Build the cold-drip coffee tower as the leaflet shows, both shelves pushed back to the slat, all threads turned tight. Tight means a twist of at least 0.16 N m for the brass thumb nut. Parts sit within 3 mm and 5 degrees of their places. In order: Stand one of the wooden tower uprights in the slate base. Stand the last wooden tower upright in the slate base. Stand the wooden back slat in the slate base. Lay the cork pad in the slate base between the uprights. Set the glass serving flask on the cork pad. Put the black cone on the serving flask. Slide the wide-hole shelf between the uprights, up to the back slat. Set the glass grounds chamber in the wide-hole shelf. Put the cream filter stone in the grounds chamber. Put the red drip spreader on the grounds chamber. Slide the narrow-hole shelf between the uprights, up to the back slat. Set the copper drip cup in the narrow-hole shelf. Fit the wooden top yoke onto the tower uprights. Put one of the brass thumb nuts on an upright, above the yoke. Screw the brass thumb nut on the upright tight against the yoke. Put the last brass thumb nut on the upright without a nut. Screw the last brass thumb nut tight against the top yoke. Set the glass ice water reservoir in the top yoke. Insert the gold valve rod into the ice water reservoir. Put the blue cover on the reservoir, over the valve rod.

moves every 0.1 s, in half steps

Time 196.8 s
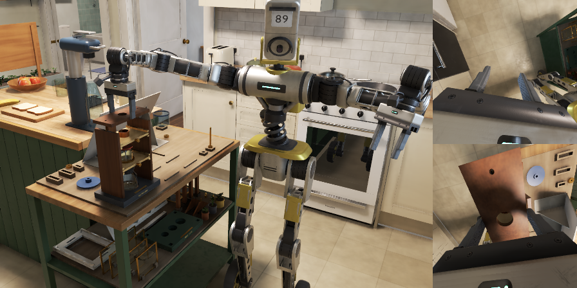C523 R413619598500600500414500551089e440580663 L616612501470594483451500587061e662598564

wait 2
R502500500
R500506500
R500510500
R500512500
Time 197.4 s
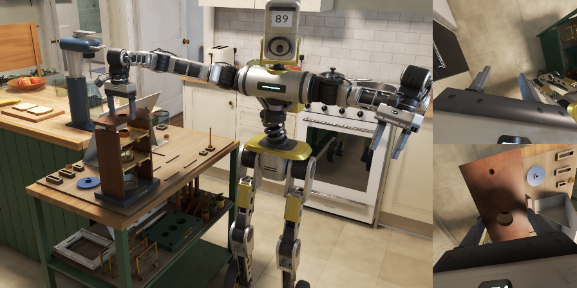C523 R413620598500600500414500551089e440581663 L616612501470594483451500587061e662598564

R500510500
R500510502
R500512502e501496506
R500512500
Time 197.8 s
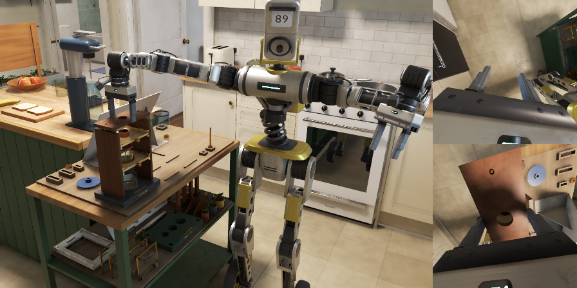C523 R413623598500600500414500551089e440581664 L616612501470594483451500587061e662598564

R502510498
R502510498
R500510500
R500508502
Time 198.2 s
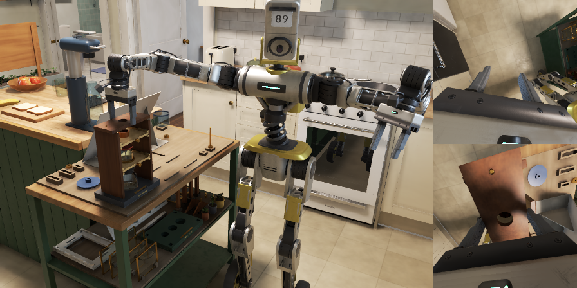C523 R413625598500600500414500551089e439582664 L616612501470594483451500587061e662598564

hold
hold
hold
R500502500500500500515
hold
